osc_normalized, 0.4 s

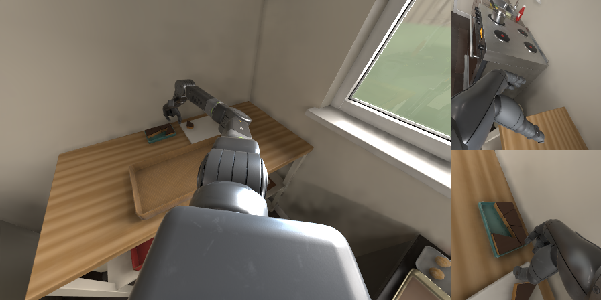R 377 -736 79, -1 -6 -100, 98 -19 0, 32, tips 15 14 124, 15 79 125, 7 43 74, -10 41 66, -22 39 60. L 441 32 301, 46 -81 -36, -84 -53 12, 96, tips 15 12 123, 21 -106 124, 4 -106 125, -13 -107 122, -28 -104 102. Base. Head -82 45. Camera 14 -84 558, 8 -70 -71, -99 -14 3

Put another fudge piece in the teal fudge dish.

[-0.068, -0.048, 0.007, 0.156, -0.060, -0.419, 0.32, 0.000, 0.000, 0.000, 0.000, 0.000, 0.000, 0.000, 0.000, 0.000, 0.000, 0.000, 0.000, 0.000, 0.000, 0.000, 0.000, 0.000, 0.000, 0.000, 0.000, 0.000, -1.00, 0.000, 0.000, 0.000, 0.000, 0.000, 0.000, 0.000, 0.000, 0.000, 0.000, 0.000, 0.000, 0.000, 0.000, 0.000, 0.000, 0.000, 0.000, 0.000, 0.000]
